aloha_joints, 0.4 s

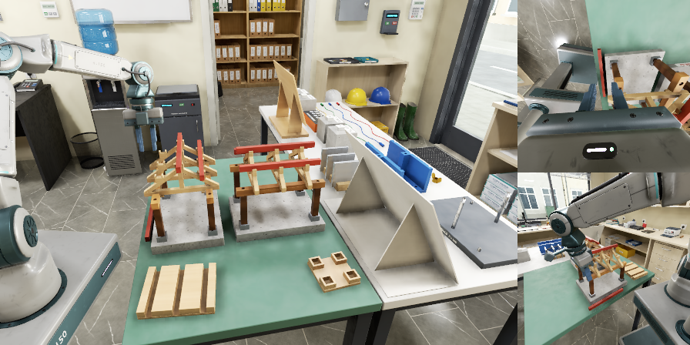R joints 64 -35 122 93 21 78 -50, 189 459 203, 6 -21 -98, 97 26 0, 28. Torso joints 524. Base. Camera 606 -452 637, -6 87 -49, 100 7 0
[1.115, -0.619, 2.137, 1.615, 0.370, 1.357, -0.875, 0.25, 0.524, 0.000, 0.000, 0.000]

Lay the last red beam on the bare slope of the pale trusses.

[1.146, -0.756, 2.242, 1.700, 0.459, 1.173, -0.875, 0.25, 0.524, 0.000, 0.000, 0.000]
